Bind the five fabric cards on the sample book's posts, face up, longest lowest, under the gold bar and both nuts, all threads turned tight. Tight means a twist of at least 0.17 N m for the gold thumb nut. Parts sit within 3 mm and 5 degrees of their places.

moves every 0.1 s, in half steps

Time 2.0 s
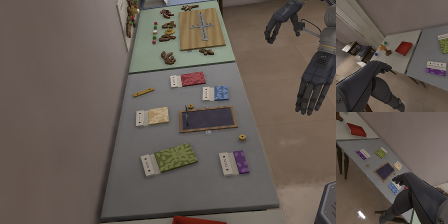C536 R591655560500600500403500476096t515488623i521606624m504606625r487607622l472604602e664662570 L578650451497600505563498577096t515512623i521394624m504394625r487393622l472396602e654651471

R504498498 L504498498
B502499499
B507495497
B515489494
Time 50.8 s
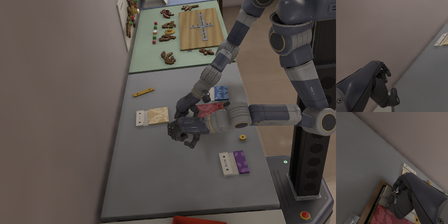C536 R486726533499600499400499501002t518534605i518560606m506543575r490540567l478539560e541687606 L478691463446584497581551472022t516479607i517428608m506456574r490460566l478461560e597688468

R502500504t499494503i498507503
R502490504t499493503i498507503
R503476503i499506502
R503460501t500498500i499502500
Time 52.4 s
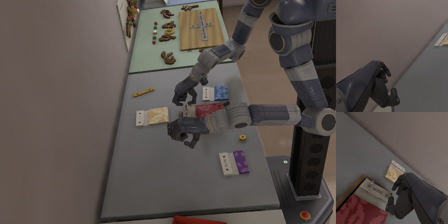C536 R486717549500600500400500501008t517530606i518564608m506543575r490540566l478539560e550690614 L478691463446584497581551472022t516479607i517428608m506456574r490460566l478461560e597688468

R503506503i500499500
R503514503m500500499
R503518501t501504498i501495498m500500498r500501499l501500498
R503518501500498500500t500501500i500499500m500500499r500501500l501500500
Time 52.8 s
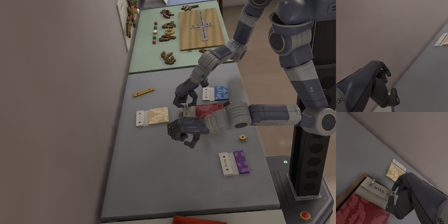C536 R486720549500600500400500501005t518532605i518561607m506543573r490540565l479539559e552691614 L478691463446584497581551472022t516479607i517428608m506456574r490460566l478461560e597688468

R502518504t501505498i501495498m500500499r500500499l500500498
R501514502500500500500t500500501i500499500m500500501r500500501l500500501
R503510501t500504499i500495499m500500499r500500498l500500499
R503510501t499499502i499502502m500500501r500500501l500500501
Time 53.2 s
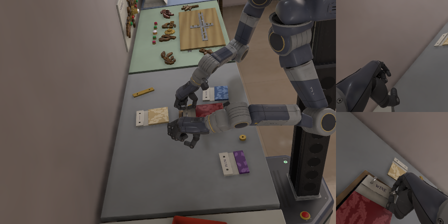C536 R486723549500600500400500501001t518535605i519558606m506543573r490540565l479539559e554692614 L478691463446584497581551472022t516479607i517428608m506456574r490460566l478461560e597688468

R501512502e499498503
R501512502t500498501
R503510501i500501500
R503510501
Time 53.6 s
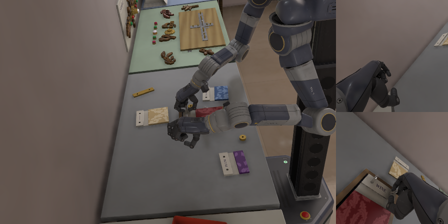C536 R486725549500600500400500501004t518533606i518561608m506543574r490540566l478539560e554692615 L478691463446584497581551472022t516479607i517428608m506456574r490460566l478461560e597688468

R503510501
R501510502
R501506502
hold
hold
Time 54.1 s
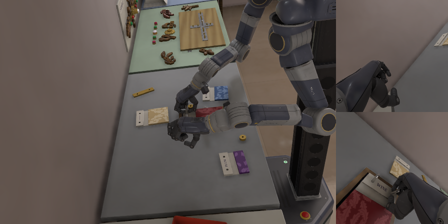C536 R486727549500600500400500501004t518533606i518560607m506543574r490540566l478539560e555692614 L478691463446584497581551472022t516479607i517428608m506456574r490460566l478461560e597688468

R503490501t499491501i498510500
R503474501t499489501i498515500
R501452502t499490501i498511500
R501434502t500496499i500503500
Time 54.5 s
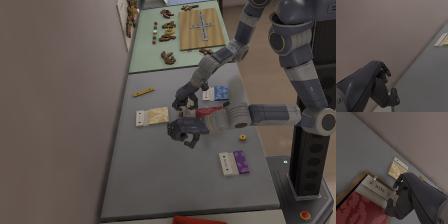C536 R486722549500600500400500501020t517523607i516573607m506543574r490540566l478539560e553691614 L478691463446584497581551472022t516479607i517428608m506456574r490460566l478461560e597688468

R496422502501500502500i500499500e453480502
R487424501499500507500e451478503
R463442500496498517500
R438464502494498526500
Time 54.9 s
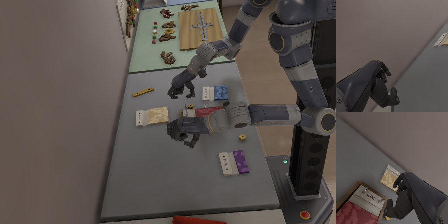C536 R482707549494600499400494500021t517522606i517572607m506543574r490540566l478539560e544688615 L478691463446584497581551472022t516479607i517428608m506456574r490460566l478461560e597688468

R424480504492498532500
R417492505494498531500
R412502503495498524500e476484510
R405510501497496512500
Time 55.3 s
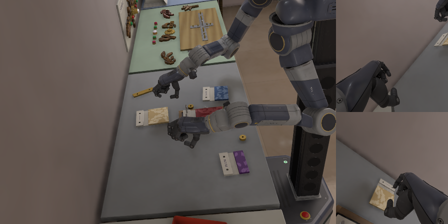C536 R463704549473596494404473499021t517522606i517572607m506543574r490540566l478539560e542686617 L478691463446584497581551472022t516479607i517428608m506456574r490460566l478461560e597688468

R400522501500496496500
R402532500504498483500
R407538500506498474500
R415546499506498469500
